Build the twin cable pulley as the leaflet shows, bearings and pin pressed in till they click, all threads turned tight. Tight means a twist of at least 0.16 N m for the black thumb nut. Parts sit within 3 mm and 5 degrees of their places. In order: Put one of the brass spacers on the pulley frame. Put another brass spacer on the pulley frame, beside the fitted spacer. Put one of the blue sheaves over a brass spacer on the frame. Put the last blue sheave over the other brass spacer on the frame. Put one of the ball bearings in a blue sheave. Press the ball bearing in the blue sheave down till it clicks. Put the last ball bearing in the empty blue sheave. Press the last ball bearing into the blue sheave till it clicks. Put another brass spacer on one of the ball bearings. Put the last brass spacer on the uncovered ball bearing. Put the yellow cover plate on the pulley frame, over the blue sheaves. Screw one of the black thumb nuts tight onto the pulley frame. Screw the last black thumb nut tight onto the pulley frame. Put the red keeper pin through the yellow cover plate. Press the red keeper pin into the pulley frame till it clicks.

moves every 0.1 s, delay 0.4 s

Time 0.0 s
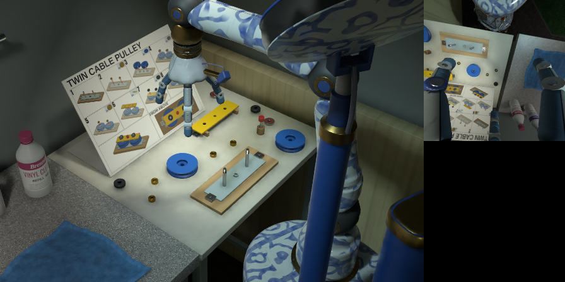C539 R488699522500600500413500450142t500418647i571541647m429541647e558651482

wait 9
R499500499
R492500491500497500500t500506500i495497500m505497500
R482500481500495500500t500512500i490494500m510494500
R473500472500494500500t500511500i490494500m510494500
R468500467500494500500t500509499i491495499m509495499
R464500462500493500500t500506500i491495500m509495500
R462500460499493500500t500505500i490495500m510495500
R461500459499494500500t500506500i490494500m510494500
R461500459500494501500t500507500i490494500m510494500
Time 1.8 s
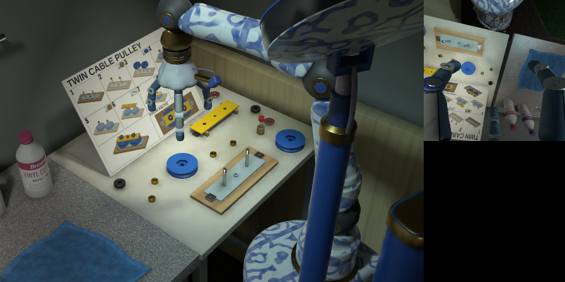C539 R482699514500600501416500445126t500429647i562535647m438535647e555651482

R461501459500493501500t500508500i490494500m510494500
R462500460499493501500t500508500i490494499m510494499
R464500462499494500500t500508500i490494495m510494495
R467500466500494500500t500508500i490494491m510494491
R473501472500493501500t500509500i489494487m511494487
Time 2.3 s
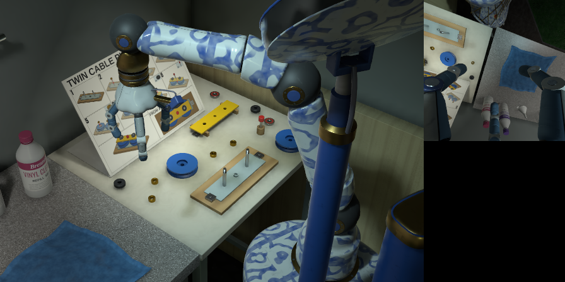C539 R461698493501600501424501436098t500439647i547527647m452527647e539655481

R479501479499494501500t500510496i490494490m510494490
R489500489t500512492i491495495m509495495
R496500496500499500500t500511489i497498499m503498499
R501499500t500512490i496498500m504498500
Rt500510494
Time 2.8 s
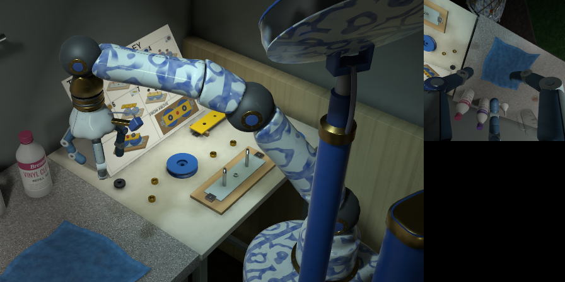C539 R443699473501600501432501427064t500451647i531518638m469518638e518667477

Rt500508497
Rt500503501i494496497m506496497 B501499499
Rt500493503i500500499m500500499 B507493495
Rt500498499i501500500m499500500 B516482488
Rt500503498 B526471481
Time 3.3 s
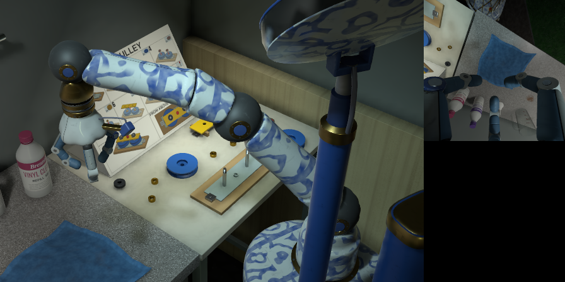C539 R440699470500600500434501425038t500470634i522513633m478513633e513670475

B533463475
B537458471
B538457471
B537459472
B532463475
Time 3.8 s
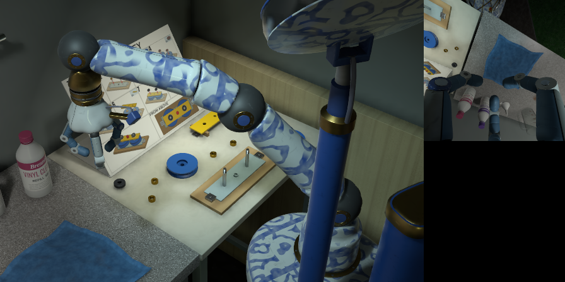C539 R443699483500600501432501427036t500471633i521512632m479512632e517670486

B525471480
B517481487
hold
hold
hold
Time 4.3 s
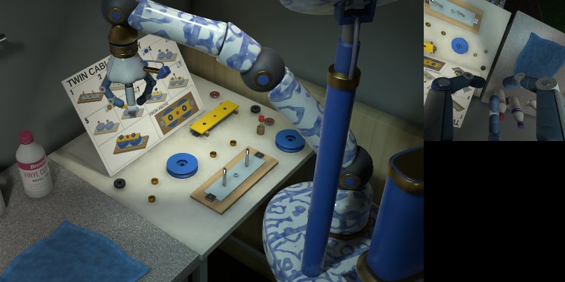C539 R456699526500600500424500435034t500474633i521512632m479512632e530670520

hold
hold
hold
hold
hold
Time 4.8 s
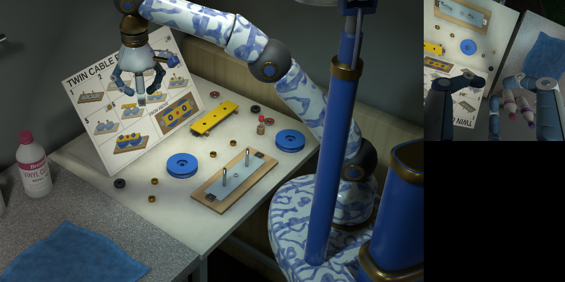C539 R460699533500600500423500436034t500475633i521512632m479512632e533670527

R500511500
R500524500
R501537500
R501546500
R501552500
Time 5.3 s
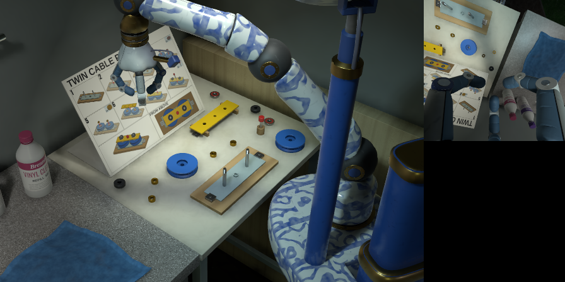C539 R460699534500600500423500436034t500475633i521512632m479512632e533670527

R501555500
R501556500
R500556500
R500556500
R501556500
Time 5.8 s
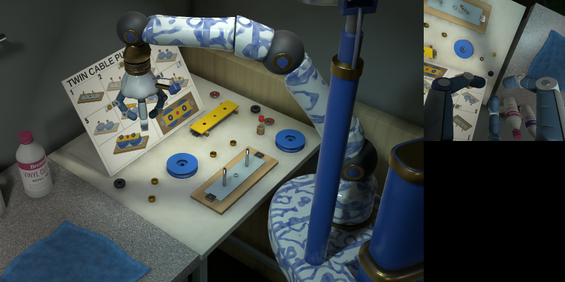C539 R460720534501600500423501436034t500475633i521512632m478512632e540665528

R501556500
R500554500
R500550500500500501500
R501542499
R501530499e490509498
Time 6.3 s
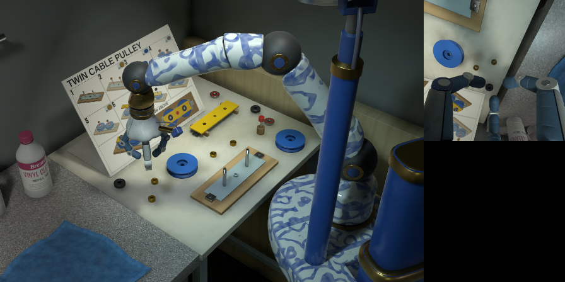C539 R460748534501600500423501436034t500475633i521512632m478512632e537667529

R500520500
R500510501
hold
hold
hold
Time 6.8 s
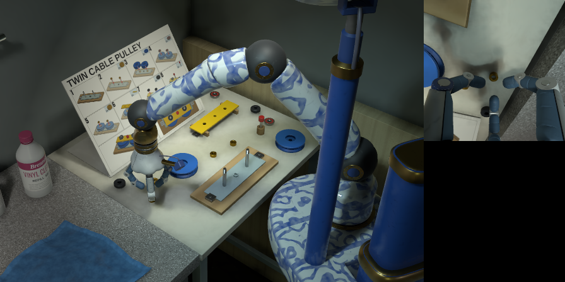C539 R460774534500600500423500436034t500475633i521512632m478512632e530673530

R500500500
R501502500
R501504500
R502505500
R502505500
R501505500
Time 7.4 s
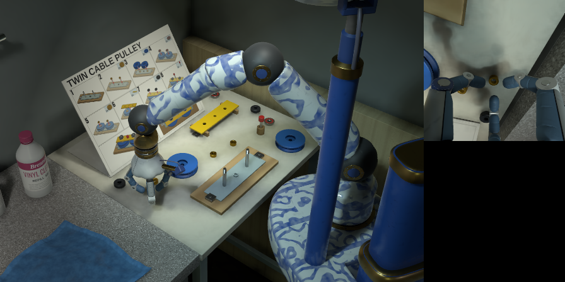C539 R460778534500600500423500436034t500475633i521512632m478512632e529674530

R500506500
R500506500
R501505500
R501504500
R500503500
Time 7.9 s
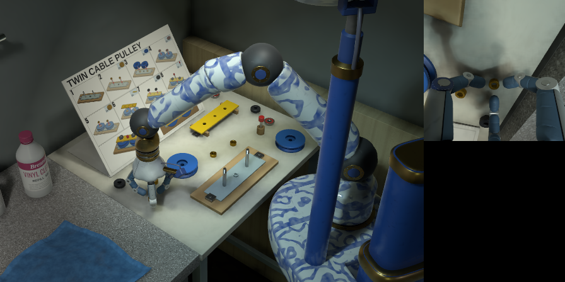C539 R460781534500600500423500436034t500475633i521512632m478512632e529675530

R500503500
R500503500
R500502500
R500500500
hold
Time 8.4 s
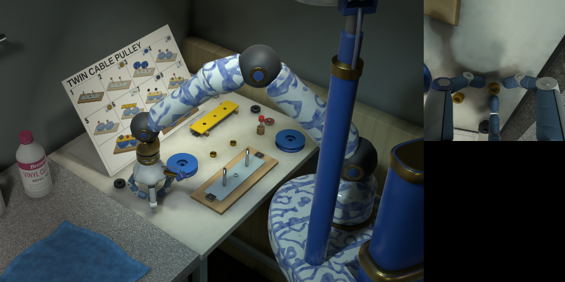C539 R461784534500600500423500436034t500475633i521512632m478512632e528676530

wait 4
R500501500t500506500i495498500m505498500
R500502500t500511500i491495500m509495500
Rt500502499i497498499m503498499
R500502500t500504497i494496496m506496496
Rt500506496i491495494m509495494
hold
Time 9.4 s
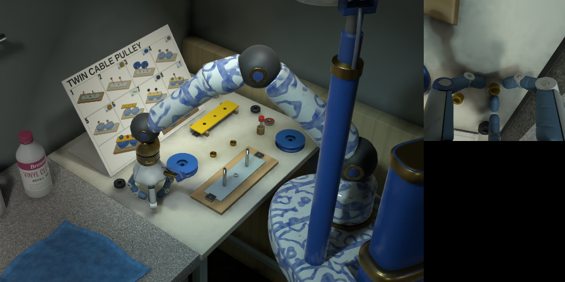C539 R461784534500600500423500436029t500478632i519511632m481511632e528676530

Rt500505499i494497497m506497497
Ri494497497
R501499500
R503491501t500504498
R508482502
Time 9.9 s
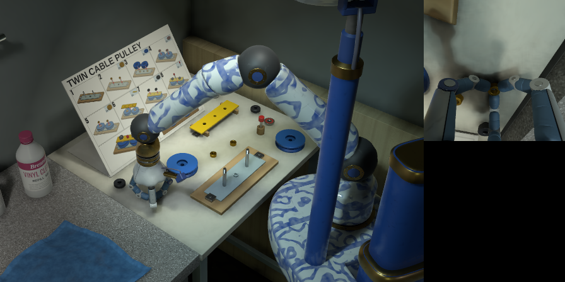C539 R461785534500600500423500436015t500484630i513507630m487508630e527676530

R519477504
R531476506
R539475507
R542476508
R544478509
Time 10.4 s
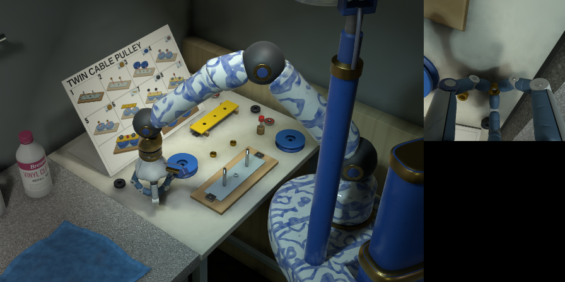C539 R463780534500600500423500436015t500484631i513508630m487508630e530673530

R546479510
R547481509
R546483509
R542488508
R536493507
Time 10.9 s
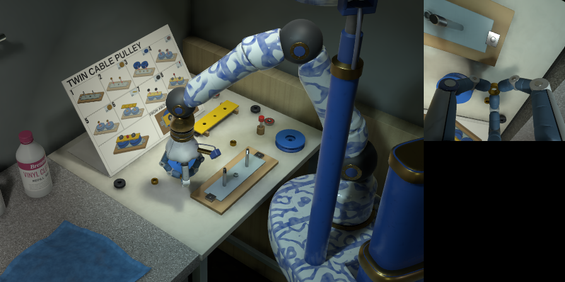C539 R482768538499600500423499436015t500484631i513508630m487508630e549660530

R525499505
R516504504
R508504502
hold
hold
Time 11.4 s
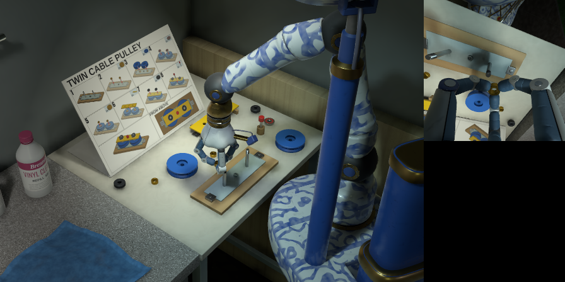C539 R505761543499600500423499436015t500484631i513508630m487508630e570652526

hold
R500501500
R500502501
R500503501
R500503501
R500503500
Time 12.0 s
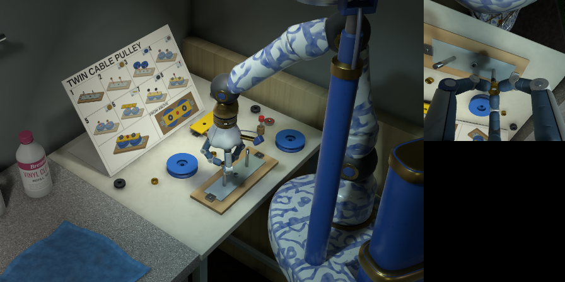C539 R509762544500600500423500436015t500484631i513508630m487508630e572652525

R500503500
R500503500
R500503500
R500502500
R500502500
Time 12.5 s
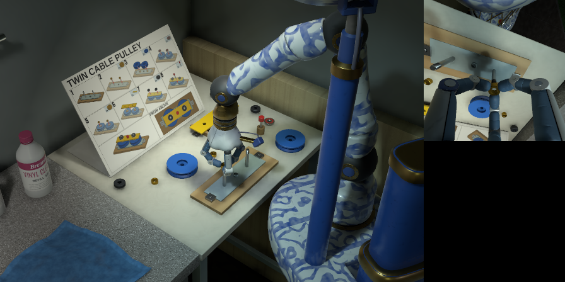C539 R509764544500600500423500436015t500484631i513508630m487508630e571652526

R500503500
R500505500
R500504500
hold
hold
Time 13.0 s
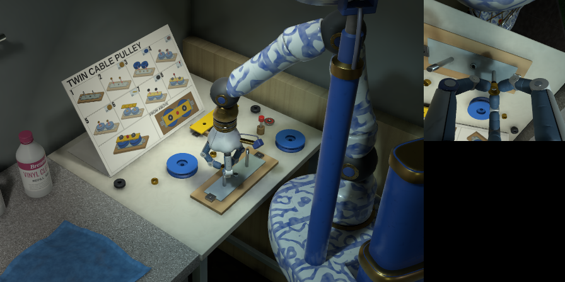C539 R509765544500600500423500436015t500484631i513508630m487508630e570652526

R500506500
R500513500
R500520500
R500523500
R500520500
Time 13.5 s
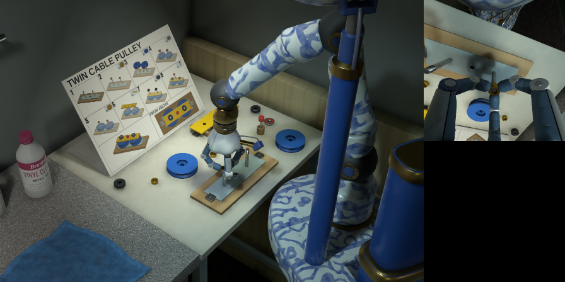C539 R509767544500600500423500436015t500484631i513508630m487508630e569652527

R500516500
R500511500
R500507500
hold
R500501500
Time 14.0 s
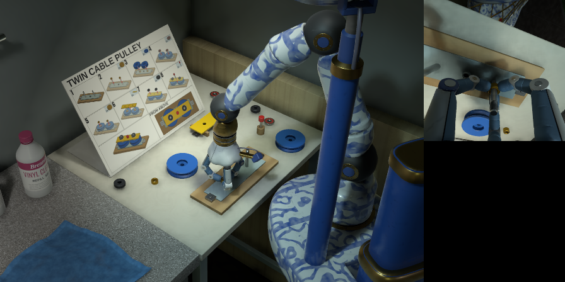C539 R509778544500600500423500436015t500484631i513508630m487508630e563654529

hold
hold
R500499500t500503498i495498497m504497498
R500498500t500501499i498499499m501499499
Rt500499500i501500500m499500500
R500497500t500499500i501501500m499501500
